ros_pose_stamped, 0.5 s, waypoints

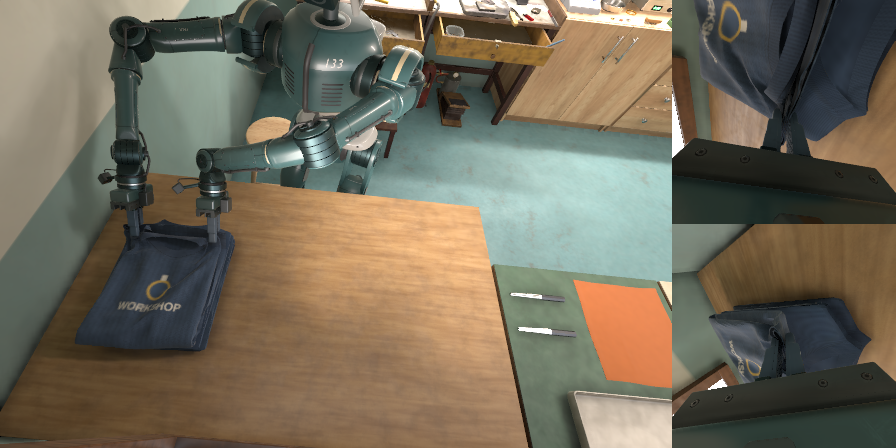R 621 -265 895, 58 24 -78, -71 -30 -63, 7. L 536 -75 893, 58 24 -78, -71 -30 -63, 8. Base. Camera 794 374 1663, -50 -19 -84, -45 89 7
right_pose: {position: {x: 0.6209, y: -0.2651, z: 0.8949}, orientation: {x: -0.786, y: 0.520, z: -0.187, w: 0.278}}
right_gripper: {position: 0.0066}
left_pose: {position: {x: 0.5355, y: -0.0751, z: 0.8927}, orientation: {x: -0.786, y: 0.520, z: -0.186, w: 0.277}}
left_gripper: {position: 0.0084}
base: {forward: 0.0000, left: 0.0000, turn_left: 0.000}

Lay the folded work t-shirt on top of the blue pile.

right_pose: {position: {x: 0.6120, y: -0.2691, z: 0.8871}, orientation: {x: -0.784, y: 0.519, z: -0.189, w: 0.283}}
right_gripper: {position: 0.0048}
left_pose: {position: {x: 0.5272, y: -0.0785, z: 0.8851}, orientation: {x: -0.786, y: 0.521, z: -0.185, w: 0.276}}
left_gripper: {position: 0.0053}
base: {forward: 0.0001, left: -0.0001, turn_left: 0.000}
